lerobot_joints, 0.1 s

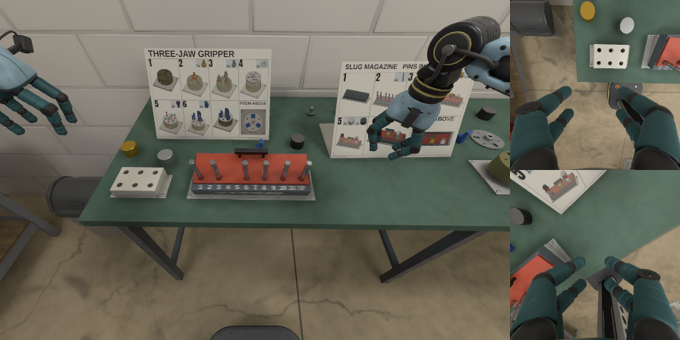R joints 112 61 -105 95 -78 90 -21, 498 -305 203, 3 5 -100, -58 -81 -6, 25, tips 19 -20 131, 19 21 131, -19 21 131, -19 -21 131. L joints 110 67 -87 85 -84 112 -71, 473 412 290, 1 0 -100, 0 -100 0, 64, tips 18 40 131, 19 -40 131, -19 -40 131, -19 40 131. Torso joints 738. Base. Head 0 50. Camera 131 0 554, 64 0 -77, 0 -100 0
{"right_j1.pos": 112.1, "right_j2.pos": 60.7, "right_j3.pos": -104.7, "right_j4.pos": 95.4, "right_j5.pos": -77.7, "right_j6.pos": 90.4, "right_j7.pos": -20.6, "right_grip.pos": 23, "right_thumb_x.pos": 18.5, "right_thumb_y.pos": -20.4, "right_thumb_z.pos": 130.9, "right_index_x.pos": 18.6, "right_index_y.pos": 20.9, "right_index_z.pos": 130.9, "right_middle_x.pos": -18.6, "right_middle_y.pos": 21.4, "right_middle_z.pos": 130.9, "right_ring_x.pos": -18.6, "right_ring_y.pos": -20.6, "right_ring_z.pos": 130.9, "left_j1.pos": 110.0, "left_j2.pos": 67.0, "left_j3.pos": -86.8, "left_j4.pos": 84.8, "left_j5.pos": -84.0, "left_j6.pos": 111.8, "left_j7.pos": -71.1, "left_grip.pos": 57, "left_thumb_x.pos": 18.4, "left_thumb_y.pos": 39.8, "left_thumb_z.pos": 131.0, "left_index_x.pos": 18.6, "left_index_y.pos": -39.9, "left_index_z.pos": 131.1, "left_middle_x.pos": -18.6, "left_middle_y.pos": -39.9, "left_middle_z.pos": 130.9, "left_ring_x.pos": -18.6, "left_ring_y.pos": 39.9, "left_ring_z.pos": 131.1, "t1.pos": 738.3, "forward.pos": 0.0, "left.pos": 0.0, "turn_left.pos": 0.0, "pan.pos": 0.0, "tilt.pos": 49.9}

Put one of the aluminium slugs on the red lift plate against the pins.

{"right_j1.pos": 111.5, "right_j2.pos": 68.3, "right_j3.pos": -104.6, "right_j4.pos": 93.2, "right_j5.pos": -80.3, "right_j6.pos": 93.2, "right_j7.pos": -41.9, "right_grip.pos": 23, "right_thumb_x.pos": 18.5, "right_thumb_y.pos": -20.3, "right_thumb_z.pos": 130.1, "right_index_x.pos": 18.6, "right_index_y.pos": 20.8, "right_index_z.pos": 130.8, "right_middle_x.pos": -18.6, "right_middle_y.pos": 22.1, "right_middle_z.pos": 130.7, "right_ring_x.pos": -18.6, "right_ring_y.pos": -20.9, "right_ring_z.pos": 131.0, "left_j1.pos": 110.1, "left_j2.pos": 67.0, "left_j3.pos": -86.8, "left_j4.pos": 84.8, "left_j5.pos": -84.0, "left_j6.pos": 111.8, "left_j7.pos": -71.1, "left_grip.pos": 57, "left_thumb_x.pos": 18.4, "left_thumb_y.pos": 39.6, "left_thumb_z.pos": 130.9, "left_index_x.pos": 18.6, "left_index_y.pos": -40.5, "left_index_z.pos": 130.8, "left_middle_x.pos": -18.6, "left_middle_y.pos": -40.3, "left_middle_z.pos": 130.9, "left_ring_x.pos": -18.6, "left_ring_y.pos": 40.5, "left_ring_z.pos": 131.0, "t1.pos": 738.3, "forward.pos": -0.1, "left.pos": -0.1, "turn_left.pos": 0.0, "pan.pos": -0.1, "tilt.pos": 49.9}
